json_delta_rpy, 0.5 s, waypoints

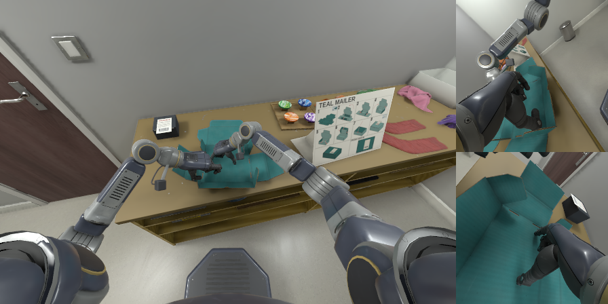R 539 22 812, 1 -1 -100, 16 99 -1, 73, tips 15 -13 122, 15 107 123, 6 44 74, -10 40 66, -21 39 60. L 400 70 910, 5 -24 -97, -19 95 -25, 30, tips 16 -16 107, 16 -78 107, 6 -44 74, -10 -40 66, -21 -39 60. Base. Head -1 51. Camera 106 -1 1417, 63 -1 -78, -1 -100 0

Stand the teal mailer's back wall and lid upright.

{"right": {"position": {"x": -2.0, "y": -0.8, "z": -12.5}, "rotation": {"roll": -1.1, "pitch": 0.5, "yaw": 0.3}, "grip": 0.60, "thumb": {"thumb_x": -0.7, "thumb_y": 4.6, "thumb_z": 0.8}, "index": {"index_x": 2.1, "index_y": -15.6, "index_z": 3.8}, "middle": {"middle_x": 0.0, "middle_y": 0.0, "middle_z": -0.7}, "ring": {"ring_x": -0.1, "ring_y": 0.1, "ring_z": -0.9}, "little": {"little_x": 0.3, "little_y": -0.1, "little_z": -0.8}}, "left": {"position": {"x": 1.2, "y": 0.4, "z": -0.7}, "rotation": {"roll": 0.0, "pitch": 0.0, "yaw": -0.1}, "thumb": {"thumb_x": -0.1, "thumb_y": 0.4, "thumb_z": 0.0}, "index": {"index_x": 0.0, "index_y": -0.1, "index_z": 0.0}, "middle": {"middle_x": 0.0, "middle_y": 0.0, "middle_z": 0.5}, "ring": {"ring_x": -0.1, "ring_y": -0.1, "ring_z": -0.9}, "little": {"little_x": -0.3, "little_y": 0.4, "little_z": -0.4}}, "base": {"forward": 0.0, "left": 0.2, "turn_left": 0.0}}
